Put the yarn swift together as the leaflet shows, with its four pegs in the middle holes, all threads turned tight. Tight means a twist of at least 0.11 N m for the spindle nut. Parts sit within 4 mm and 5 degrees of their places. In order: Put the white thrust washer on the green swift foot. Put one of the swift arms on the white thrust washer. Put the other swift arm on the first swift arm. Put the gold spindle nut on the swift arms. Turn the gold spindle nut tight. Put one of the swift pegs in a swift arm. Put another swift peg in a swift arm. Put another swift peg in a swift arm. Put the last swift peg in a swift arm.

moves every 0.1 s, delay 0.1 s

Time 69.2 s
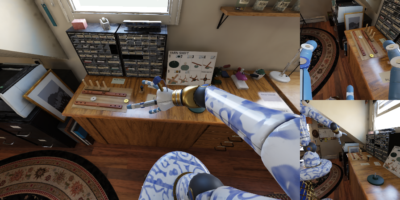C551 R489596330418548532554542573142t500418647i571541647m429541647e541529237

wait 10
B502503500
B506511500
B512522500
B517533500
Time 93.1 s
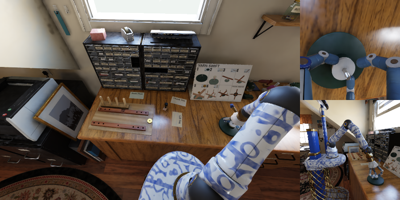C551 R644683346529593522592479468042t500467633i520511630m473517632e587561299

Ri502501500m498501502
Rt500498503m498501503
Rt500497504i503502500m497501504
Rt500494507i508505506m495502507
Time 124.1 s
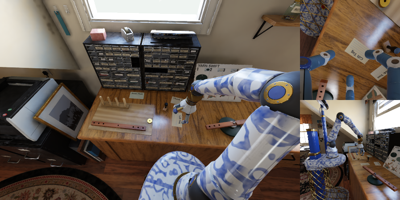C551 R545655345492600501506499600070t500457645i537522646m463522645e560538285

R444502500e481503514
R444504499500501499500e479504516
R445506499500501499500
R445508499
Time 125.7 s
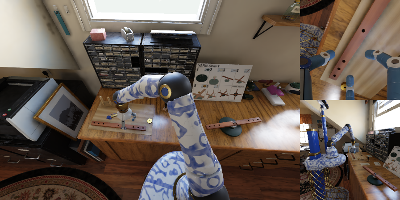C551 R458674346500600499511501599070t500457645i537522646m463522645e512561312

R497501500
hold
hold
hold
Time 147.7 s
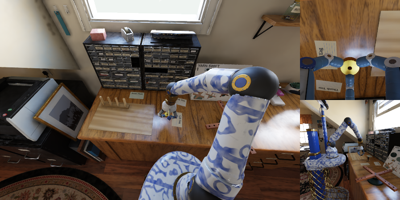C551 R530666355500600500419500558029t500477632i520511632m480511631e559550304

R552480497500484499500
R553483497500483499500
R553487497500482499500
R554491496500482499500
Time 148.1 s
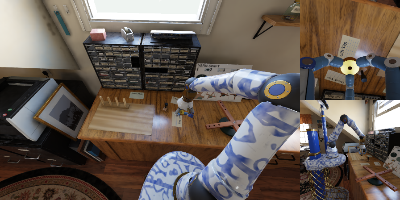C551 R551658353500600500407500537029t500477632i520511632m480511631e570546292

R555495496500482499500e529506482
R555498497500483499500
R555500497500483499500
R555502496500483499500
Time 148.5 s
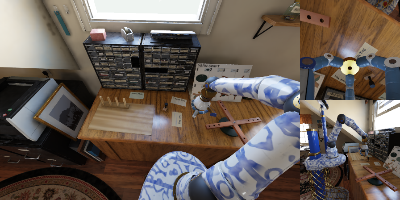C551 R574656351500600500401500512029t500477632i520511632m480511631e582548284

R556504496500483499500
R556505496500483499500
R555506497501484499500
R555508497501484499500
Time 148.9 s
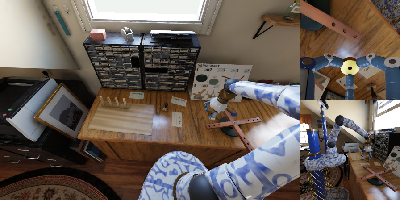C551 R598658348500600500401500486029t500477632i520511632m480511631e593554279

R555509496500484499500
R554510496500485499500e524525493
R553511497501486498500i491497496e522526494
R551511497501486498500
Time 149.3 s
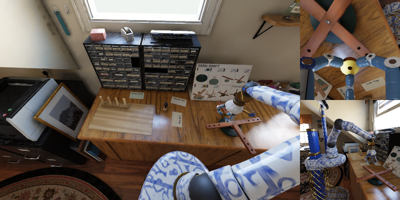C551 R621663346499600500407499464029t500477632i520511632m480511631e604563275

R542509498501488499500
R531507498500491499500
R519504499500494499500
R508501500
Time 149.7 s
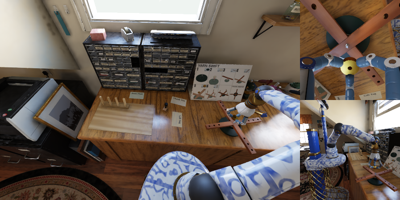C551 R637666345499600500413499450029t500477632i519511632m480511632e610573274

hold
hold
hold
hold
R504504499
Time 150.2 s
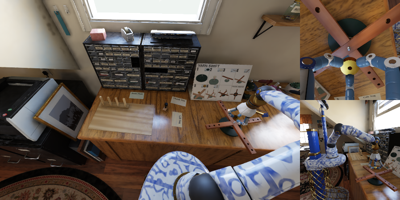C551 R638667345500600500414500449029t500477632i519511632m480511632e611574274

R509509497
R512512495
R511512494
R508512496
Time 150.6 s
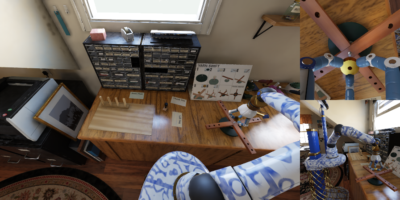C551 R641670344500600500414500449029t500477632i519511632m480511632e612576274

R504509498
R501505499
hold
R500500500
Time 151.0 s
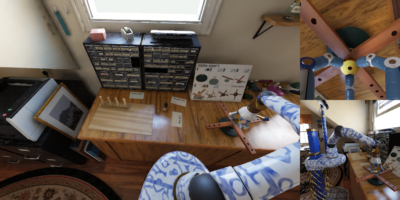C551 R643674342500600500414500449029t500477632i519511632m480511632e613579274

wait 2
R499501501
R498503502
R497505502
R497505502
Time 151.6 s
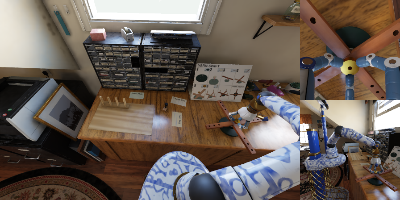C551 R642675343500600500414500449029t500477632i519511632m480511632e613579275

R498504501
R499503500
R500503500
R501503500
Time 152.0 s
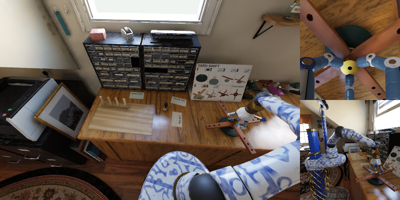C551 R642677343500600500414500449029t500477632i519511632m480511632e613580275

hold
hold
R500501500500508500500
R500502500500518500500
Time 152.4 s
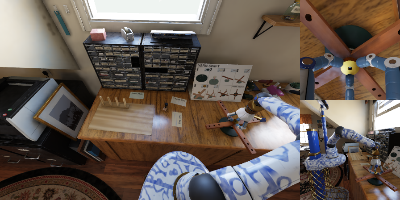C551 R642677343500600500414500449029t500477631i519511632m480511632e614580276

R500502500500534500500e497496503
R500501500500548501500
R500501500501555502500
R501502500500557501500
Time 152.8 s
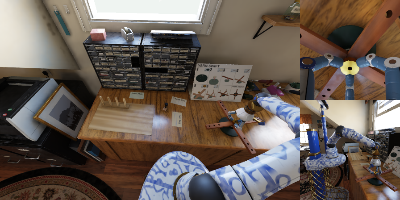C551 R642677343500600500400500491029t500477631i519511632m480511632e612578277

R501502500500557501500
R501501501500557501500e492493509
R501501500500557501500
R501502500500557501500
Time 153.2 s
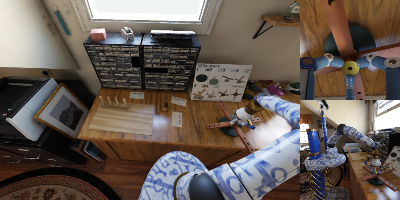C551 R642677343500600500426500567029t500477631i520511632m480512632e609574281

R501502500500556502500
R501502500500556502500
R501502500500556501500
R501502500500556501500e492496510
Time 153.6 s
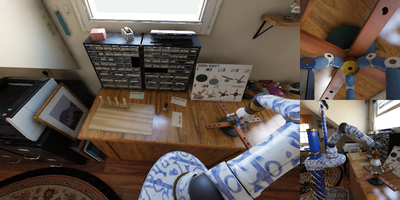C551 R642677343500600500499500600029t500477631i520511632m481512631e604571286

R502502500500556501500
R502502500500556501500
R502502500500557501500
R501502499500557501500
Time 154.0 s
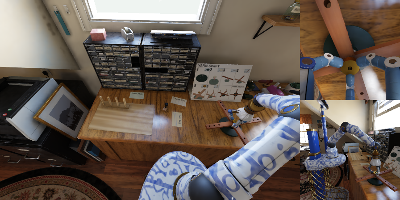C551 R642677343500600500571500570029t500477631i520511632m481511631e600569290

R502502499500557501500
R502502499500556501500e492499510
R501502499500557501500
R501502499500556501500
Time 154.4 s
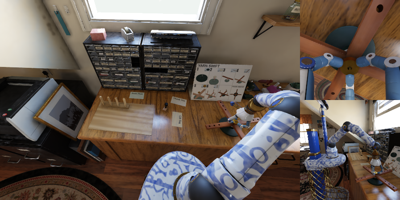C551 R642677343500600500600500495029t500476631i520510632m481511631e596568295

R501502499500556501500
R501502499500556501500
R501502499500556501500
R501502499500557501500
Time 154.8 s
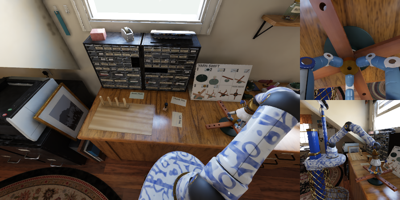C551 R642677344500600500565500424029t500476631i520510632m480510631e591567300

R501502499500556501500e492503510
R501502499500556501500i492498497
R501503499500556501500
R501503499500553501500
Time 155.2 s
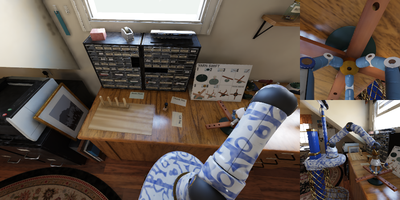C551 R642677344500600500489500401029t500476631i519511631m480510631e587568305

R501502499500534501500
R501502499500514500500
hold
hold
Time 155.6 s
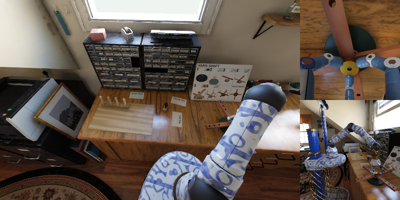C551 R642677343500600500442500419029t500477631i518511631m479511631e584569308

R501502499500497500500t500504498i495498498m507498497
R501501499500494500500t500501499i498499499m503499499
R501501499500487500500t500499500i501500500m500500501
R501501499500478500500t500498500m499501500
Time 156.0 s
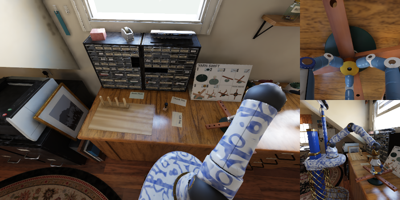C551 R642677343501600500444501417029t500477631i518511631m479511631e584568308

R501501500500464500500t500498500i502501500m499501500
R500500500500452499500t500497500i503501500m499501499
R500499500500446499500t500496500i504502500m498502499
R500499500500444499500i503502500m498502499e513497486
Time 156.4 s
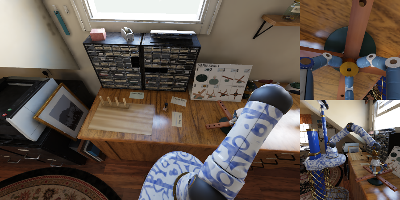C551 R642677343500600500490500401035t500474631i520512631m476512632e586568305

R500500500500444499500i503502500m499502500
R500500500500445499500t500499501i502501501
R499500500500446499500i502501501m500501501
R500499500500445499500
